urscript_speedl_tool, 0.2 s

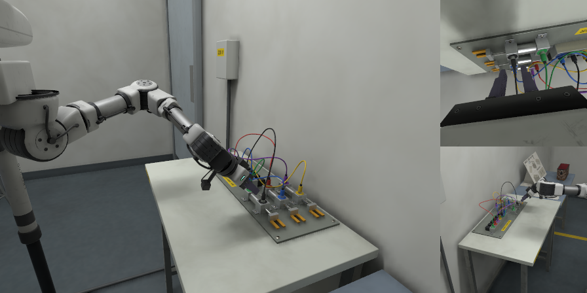R 103 377 692, 61 72 34, -48 0 87, 30. Base. Camera 1335, 0 33 94, 100 -1 0

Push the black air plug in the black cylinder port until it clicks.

speedl(in_tool([-0.002, -0.005, 0.042, -0.03, -0.05, -0.02]), a=5)
rq_move(185)
set_base([0.000, 0.000, 0.00])
